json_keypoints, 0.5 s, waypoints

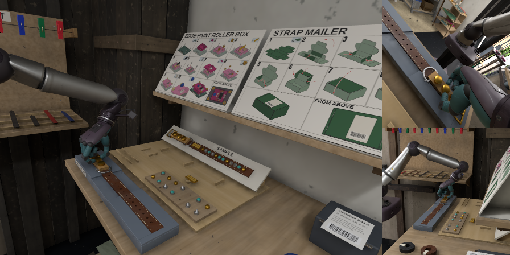R 479 99 35, 1 0 -100, -96 -29 -1, 11, tips 17 27 106, 18 64 107, 6 43 74, -10 40 66, -21 39 60. Base. Camera 207 -605 402, 69 66 -30, 71 -70 8
{"arm": {"points": [478.2, 99.3, 154.8, 493.8, 103.8, 34.9, 464.0, 94.8, 34.7], "thumb": [17.5, 27.3, 106.2], "index": [17.7, 63.6, 107.5], "middle": [5.8, 43.3, 73.8], "ring": [-10.3, 40.0, 66.3], "little": [-21.3, 38.8, 59.8]}, "base": [0.0, 0.0, 0.000]}

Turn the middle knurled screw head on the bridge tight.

{"arm": {"points": [482.6, 99.1, 154.3, 489.7, 91.5, 34.3, 475.7, 105.8, 34.2], "thumb": [18.0, 36.2, 103.8], "index": [18.9, 56.4, 104.7], "middle": [5.9, 43.5, 68.9], "ring": [-10.1, 39.9, 61.2], "little": [-20.3, 39.4, 56.0]}}
